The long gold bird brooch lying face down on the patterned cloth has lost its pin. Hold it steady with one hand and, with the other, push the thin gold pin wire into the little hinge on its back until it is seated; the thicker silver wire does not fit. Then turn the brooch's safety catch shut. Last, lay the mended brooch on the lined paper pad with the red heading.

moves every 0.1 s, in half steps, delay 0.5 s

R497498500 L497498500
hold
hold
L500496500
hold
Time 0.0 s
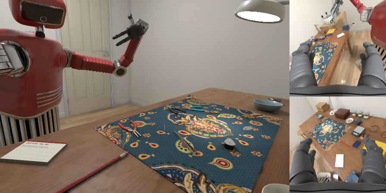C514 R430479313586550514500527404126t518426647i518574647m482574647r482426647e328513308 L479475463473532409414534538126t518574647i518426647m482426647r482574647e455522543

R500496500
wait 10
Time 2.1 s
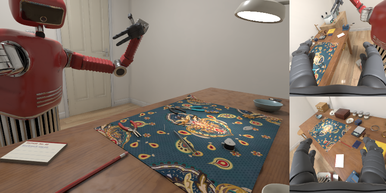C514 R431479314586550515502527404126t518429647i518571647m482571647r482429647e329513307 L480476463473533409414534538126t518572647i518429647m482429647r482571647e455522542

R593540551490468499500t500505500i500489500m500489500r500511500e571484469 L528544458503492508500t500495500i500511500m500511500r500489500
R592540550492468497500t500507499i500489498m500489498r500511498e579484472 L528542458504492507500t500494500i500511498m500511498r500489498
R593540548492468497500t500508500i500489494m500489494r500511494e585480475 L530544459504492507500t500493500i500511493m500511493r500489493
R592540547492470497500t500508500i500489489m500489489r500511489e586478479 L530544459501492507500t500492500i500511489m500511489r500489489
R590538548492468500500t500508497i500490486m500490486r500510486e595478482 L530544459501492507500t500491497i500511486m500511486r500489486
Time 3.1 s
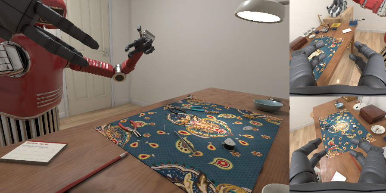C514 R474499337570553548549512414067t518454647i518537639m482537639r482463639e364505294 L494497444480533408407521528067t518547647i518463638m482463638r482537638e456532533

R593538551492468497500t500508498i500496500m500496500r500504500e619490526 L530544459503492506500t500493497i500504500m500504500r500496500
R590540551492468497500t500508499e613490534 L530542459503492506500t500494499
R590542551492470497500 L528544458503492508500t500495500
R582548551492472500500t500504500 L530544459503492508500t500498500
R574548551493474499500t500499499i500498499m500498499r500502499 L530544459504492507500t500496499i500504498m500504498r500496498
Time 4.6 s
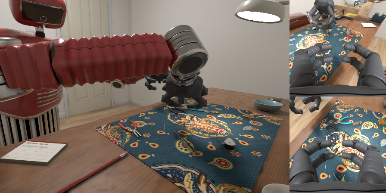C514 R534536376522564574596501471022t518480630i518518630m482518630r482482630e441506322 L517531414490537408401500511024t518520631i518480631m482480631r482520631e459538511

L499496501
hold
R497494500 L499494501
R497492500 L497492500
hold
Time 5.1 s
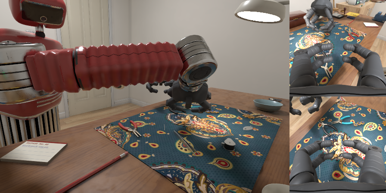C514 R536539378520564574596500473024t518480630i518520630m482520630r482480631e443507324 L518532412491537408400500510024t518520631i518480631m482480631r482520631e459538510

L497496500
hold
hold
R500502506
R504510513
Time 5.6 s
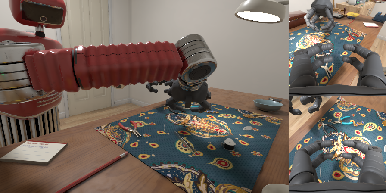C514 R536538378520564574596500473024t518480630i518520630m482520630r482480631e443506324 L517532412491537408400500510024t518520631i518480631m482480631r482520631e459537510

R508522523
R513530530
R513534533
R511532531e511510517
R507524521
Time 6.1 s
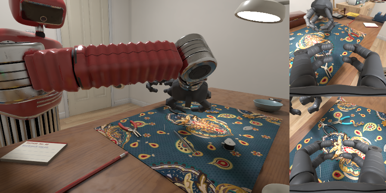C514 R536539378520564574596500473024t518480630i518520630m482520630r482480631e443507324 L517532412491537408400500510024t518520631i518480631m482480631r482520631e459538510

R503516511
R500514506
R500510503
R500506503
R499500501
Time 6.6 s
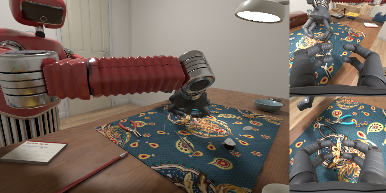C514 R540547386520564574596500473024t518480630i518520630m482520630r482480631e447510329 L517532412491537408400500510024t518520631i518480631m482480631r482520631e459538510

hold
Rt500503500i500499500m500499500r500502500
Rt500506500i500495500m500495500r500505500
Rr500505500
Ri500495500m500495500r500505500
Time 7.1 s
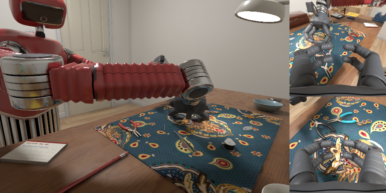C514 R540550387520564574596500473024t518480630i518520630m482520630r482480631e447511329 L517532412491537408400500510024t518520631i518480631m482480631r482520631e459538510

Rt500502500i500495500m500495500r500505500
Rt500502500i500495500m500495500r500505499
Rt500503500i500495500m500495500r500506499
Rt500503500i500495500m500495500r500505500
Rt500504500i500495500m500499500r500500501
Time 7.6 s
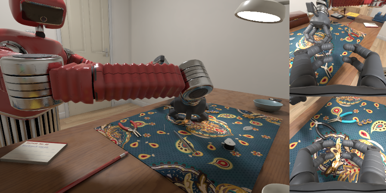C514 R540550387520564574596500473015t518486630i518516630m482516630r482484631e447511329 L517532412491537408400500510024t518520631i518480631m482480631r482520631e459538510

Rt500504500i500495500m500500499r500500499
Rt500504500i500495500m500500499r500500499
Rt500504500i500495500
Rt500504500i500495500
Rt500505499i500494499
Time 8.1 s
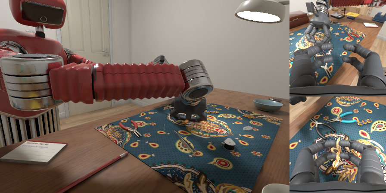C514 R540550387520564574596500473004t518489630i518509630m482511631r482488631e447511329 L517532412491537408400500510024t518520631i518480631m482480631r482520631e459538510

Rt500505499
Rt500506499
Rt500504498i500496497
Rt500504496i500492495m500495498r500505498
R493494501t500507494i500488492m500491496r500509496
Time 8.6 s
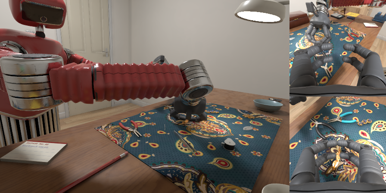C514 R540550387520564574596500473000t518493632i518505632m482512631r482488631e447511329 L517532412491537408400500510024t518520631i518480631m482480631r482520631e459538510

R484492507500498500500t500509493i500485490m500488494r500512494
R472492514
R459494521500494500500
R450498521500490500500
R449498523501486499500
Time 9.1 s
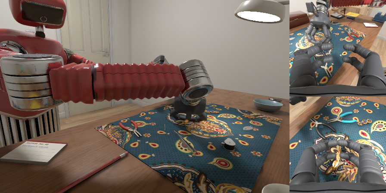C514 R540550387520564574596500473000t518494633i518506633m482512631r482488631e447511329 L517532412491537408400500510024t518520631i518480631m482480631r482520631e459538510

R448496524500484500500t500504497i500492495m500494497r500506497
R449496525500480500500t500502498i500494497m500496498r500504498
R450496524500478500500
R452498523500478500500t500502497i500495496e496498496
R456496521500482500500e494498494
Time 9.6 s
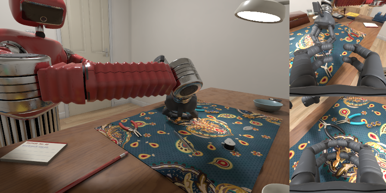C514 R532550391517564574597500477000t518495632i518505632m482511631r482489631e443511324 L517532412491537408400500510024t518520631i518480631m482480631r482520631e459538510

R462496518501486501500e496498496
R473500513501490501500t500502498i500496497
R483500508i500497498
Rt500498499i500502498m500499498r500501498
Rt500490500i500511500m500504499r500496499
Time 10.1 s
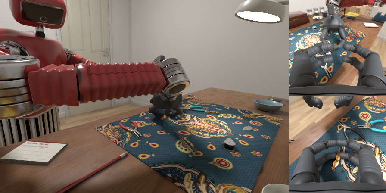C514 R518550397504565576600500495000t518493631i518505632m482511631r482489631e440512321 L517532412491537408400500510024t518520631i518480631m482480631r482520631e459538510

Rt500487501i500516500m500507499r500493500
Rt500489500m500507500r500493500
Rt500495500
Ri500502500r500498500
Rt500501500
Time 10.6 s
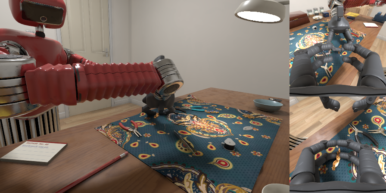C514 R513550400499564577600500501000t518491630i518506630m482512631r482488631e439512320 L517532412491537408400500510024t518520631i518480631m482480631r482520631e459538510

hold
hold
hold
R499486496t500501500i500499500
R503474492t500502500i500498500m500498500r500502500
